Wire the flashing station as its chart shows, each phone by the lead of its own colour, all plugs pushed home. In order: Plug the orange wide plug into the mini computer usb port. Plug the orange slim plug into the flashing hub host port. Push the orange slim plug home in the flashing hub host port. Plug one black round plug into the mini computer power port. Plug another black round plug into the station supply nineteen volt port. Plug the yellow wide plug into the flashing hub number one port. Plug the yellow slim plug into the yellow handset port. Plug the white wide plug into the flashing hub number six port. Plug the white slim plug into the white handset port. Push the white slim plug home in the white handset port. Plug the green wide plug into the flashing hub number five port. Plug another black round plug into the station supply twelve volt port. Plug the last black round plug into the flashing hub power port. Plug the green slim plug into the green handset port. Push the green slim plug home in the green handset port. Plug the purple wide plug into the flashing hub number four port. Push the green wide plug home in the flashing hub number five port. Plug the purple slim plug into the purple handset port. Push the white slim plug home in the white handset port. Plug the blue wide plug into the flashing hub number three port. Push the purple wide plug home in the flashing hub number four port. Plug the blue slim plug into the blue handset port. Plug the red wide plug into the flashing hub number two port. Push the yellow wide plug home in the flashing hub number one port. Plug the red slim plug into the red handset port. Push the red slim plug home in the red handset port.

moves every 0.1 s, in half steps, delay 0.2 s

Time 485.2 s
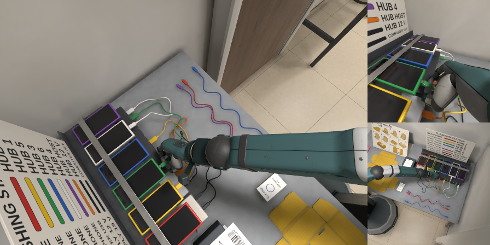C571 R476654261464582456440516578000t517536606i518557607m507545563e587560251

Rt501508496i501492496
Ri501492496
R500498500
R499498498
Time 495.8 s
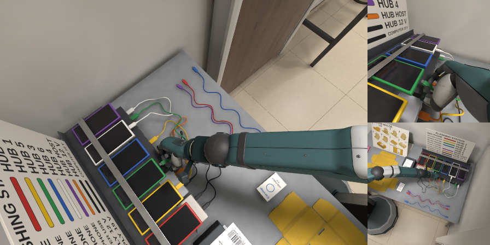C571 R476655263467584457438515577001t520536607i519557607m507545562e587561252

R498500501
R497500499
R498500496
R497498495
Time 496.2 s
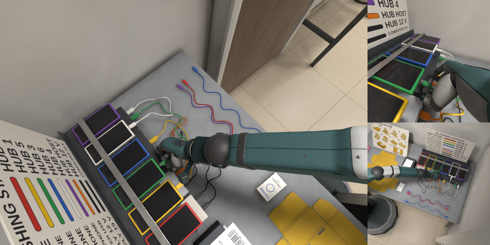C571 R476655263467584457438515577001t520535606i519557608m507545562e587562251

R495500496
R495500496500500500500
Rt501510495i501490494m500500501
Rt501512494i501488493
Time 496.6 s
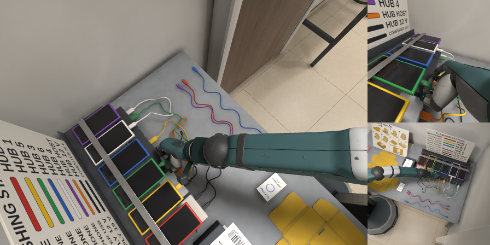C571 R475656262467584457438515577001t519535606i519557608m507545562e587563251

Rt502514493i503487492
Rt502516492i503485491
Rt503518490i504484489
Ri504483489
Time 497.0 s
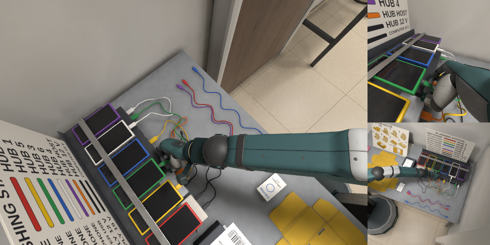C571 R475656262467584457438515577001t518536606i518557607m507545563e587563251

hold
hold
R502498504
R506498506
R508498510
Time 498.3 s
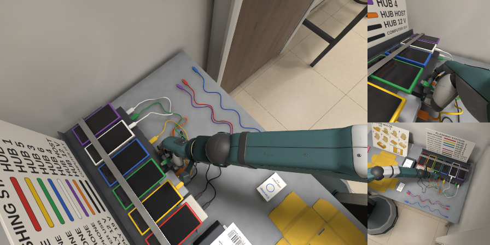C571 R477655263467584457438515577001t518536607i520557608m507545562e587560252

hold
hold
R499504498494508510500
R498510496490514519500
R500512496488516525500
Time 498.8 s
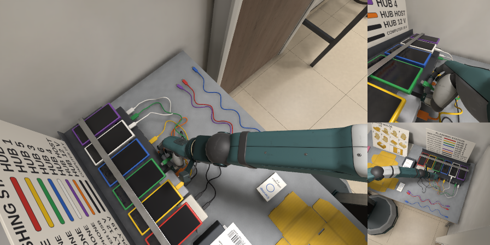C571 R477655264466584457438514577001t518536606i520557608m507545562e587561252

R500512496488514525500
R500512496487514526500
R500514496486514524500
R497510495489510517500
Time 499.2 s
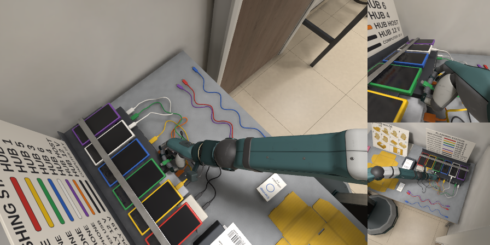C571 R476657263448573455445511582001t518536606i520557608m507545562e587561251

R493506495493506513500
R492502493497502506500
R492502493
R492498493
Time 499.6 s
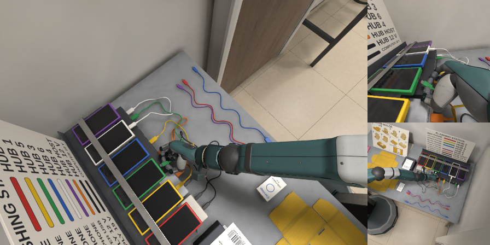C571 R474659261437563454448511585001t518536606i520557608m507545562e587564251

R493498495
R497494499
R503492501
R505490504
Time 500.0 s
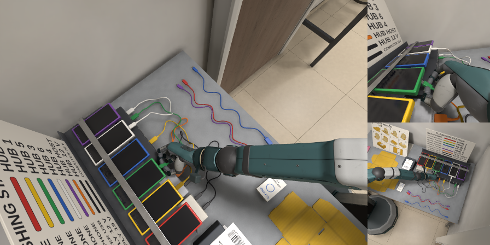C571 R473659260438563453448511585001t518536606i520557608m507545562e587566250

R505488504
R505490504
R504490503
R502488504
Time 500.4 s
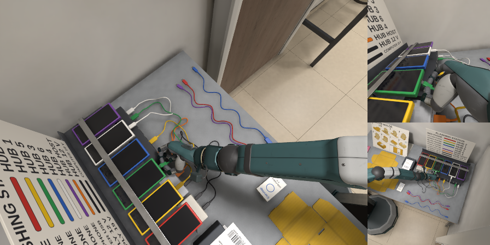C571 R473657261437563454448511585001t518536606i520557608m507545562e587564250

R502486504t501510495i500491495m500500501
R504486503t501512493i501489493
R505488504t502514492i502487492
R510496506t502513493
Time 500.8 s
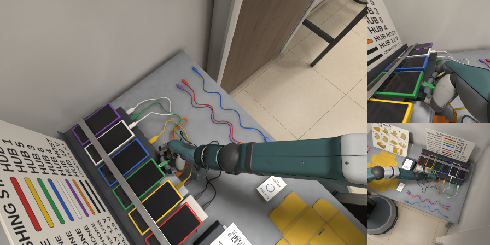C571 R474655261438563454448511585001t518536606i518558608m507545562e587562251

R511498508500502500500t501510495i502490494
R511498508t501509496i502491495
R508496507
R505492504
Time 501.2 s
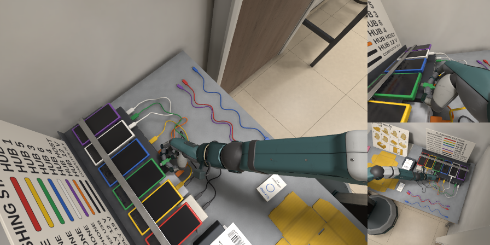C571 R476654263437563454449511585001t517536606i518558608m507545563e587559251

R503488501
R502490499
R500494500
hold
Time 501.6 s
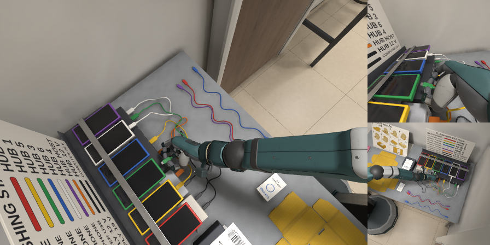C571 R476652263437563455449511586001t517536606i519558608m507545563e587557252

hold
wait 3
R498506496502496487500
R497508495505492477500
R494506494506492481500t502510495i502490494
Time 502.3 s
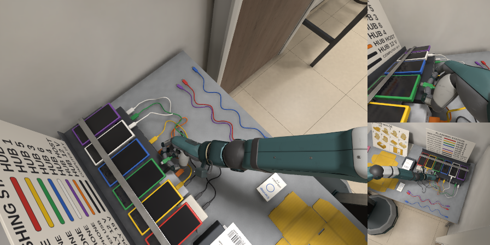C571 R476652263437563455449511586001t517536606i519558608m507545563e587556252

R494502494t502512494i502488493
Rt502509496i501491495
hold
hold
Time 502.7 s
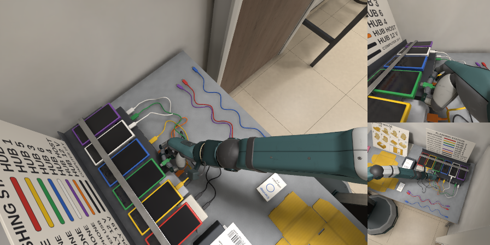C571 R476654262446571454447514584001t517536606i520558608m507545563e587557251

hold
hold
hold
hold
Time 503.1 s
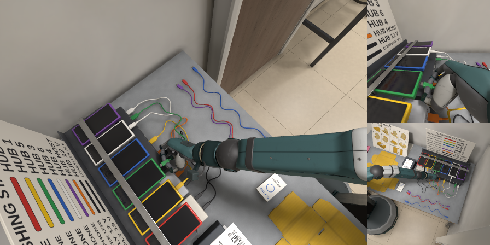C571 R476654262446571454447514584001t518536606i518558608m507545563e587557251

R500498500
R499498498
R498498496
R495498496
R496498497500500500500
R496498497
Rt501511494i502489494
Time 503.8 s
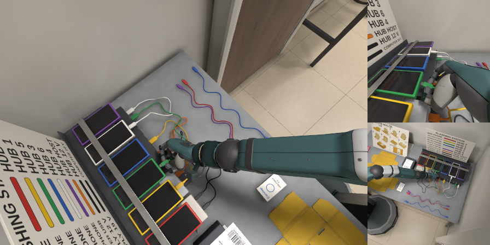C571 R475653261446571454447514584001t518536606i518558608m507545563e587557251

Rt502513493i503487493
R499500498t502514491i503486491
Rt503516491i504484490
Rt503518489i504483488
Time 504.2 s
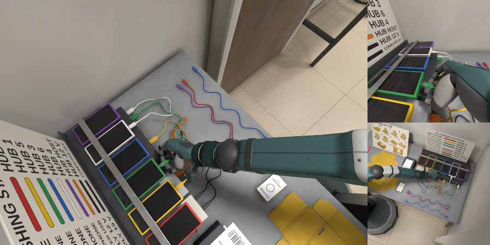C571 R475653261446571454447514583000t517536606i518558608m507545563e587558251

Ri504482488
hold
hold
R500500500
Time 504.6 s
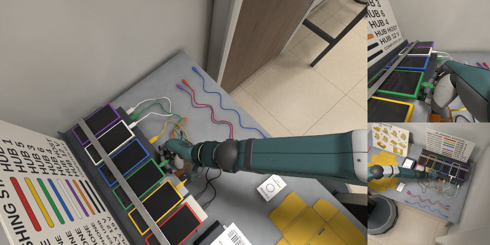C571 R475653261446571454447514583000t517536606i518558608m507545563e587558251

R503500501
R504500503
Rt503517490i504483489
Rt503513493i503487492m500500499
R500502500t502509496i502491495
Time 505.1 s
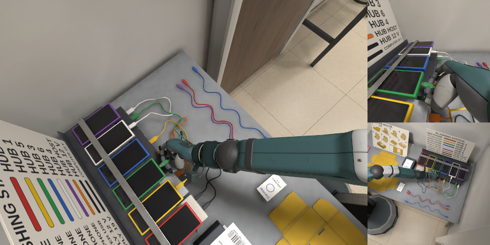C571 R475653261446571454447514584000t517536606i518558608m507545563e587557251

Rt502508496
hold
hold
hold
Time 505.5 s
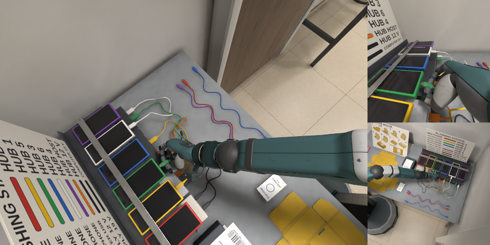C571 R475653261446571454447514583001t518536606i519558608m507545562e587558251

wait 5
R499500498
hold
R498500496
R496500497t501510495i501490494m500500501
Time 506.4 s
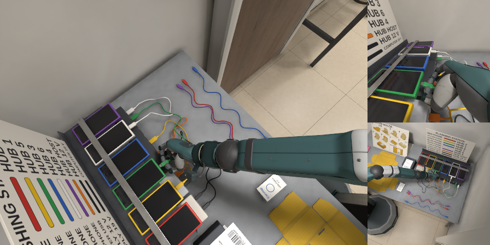C571 R475654261446571454447514583001t518536606i519558608m507545562e587558251

Rt501512494i502488493
Rt502513493i503487492
Rt502515492i503485491
Rt503517490i504484490
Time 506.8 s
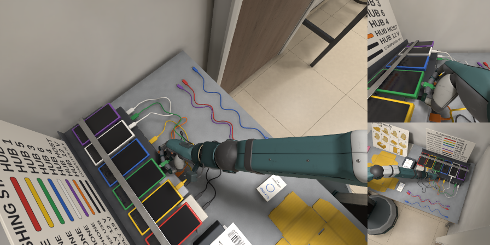C571 R475654261446570454447514583000t517536606i518558608m507545562e587558251

Rt503519489i504482488
hold
hold
hold
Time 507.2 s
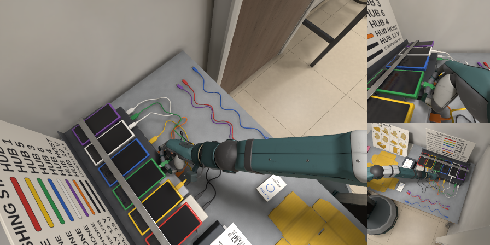C571 R475654261446570454447514583000t517536606i518557608m507545563e587558251

R499500498
R498498496
R497498495502498499500
hold
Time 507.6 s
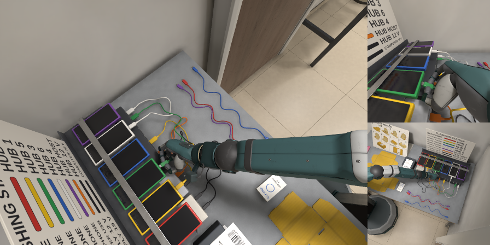C571 R475654261446570454447514583000t517536606i518557608m507545563e587558251

hold
R495496496500500500500
hold
hold
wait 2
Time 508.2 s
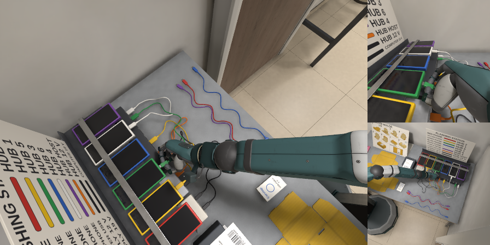C571 R475654261447571453447515583000t516537606i518558608m507545563e587558250

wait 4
R495494496
hold
R493492495
hold
R493490495
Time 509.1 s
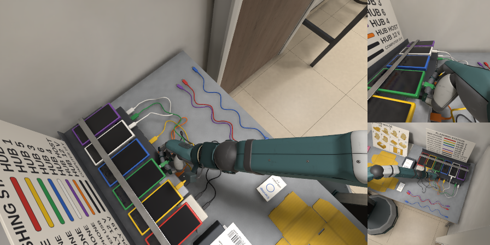C571 R475653260447571453447515583000t516537606i518558608m507545563e587558250

hold
hold
hold
hold
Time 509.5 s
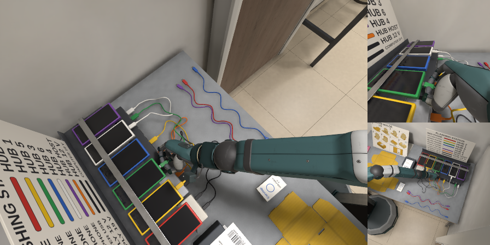C571 R474653260447571453447515583000t515537606i518558608m507545563e587558250

hold
hold
Rt506518489i504482489
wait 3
R493490495
hold
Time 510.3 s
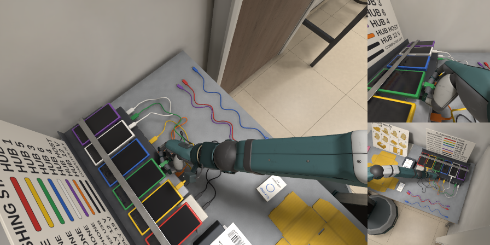C571 R474653260447571453447515583000t516537606i518558608m507545563e587558250

R493488495
hold
R493488495
hold
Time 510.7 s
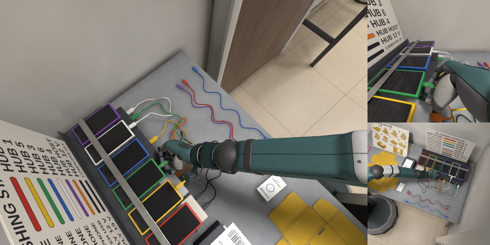C571 R474653260447571453447515583000t516537606i518558608m507545563e587558250

hold
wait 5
R490488494
R490486494
R490486494
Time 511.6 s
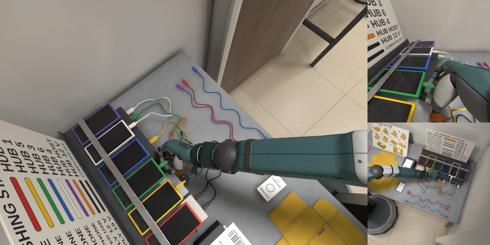C571 R474653260447571453447515583000t517537606i518558608m507545563e587558250

R487486493501498502500
R486486492
Rt504517489i504481487
R489488492
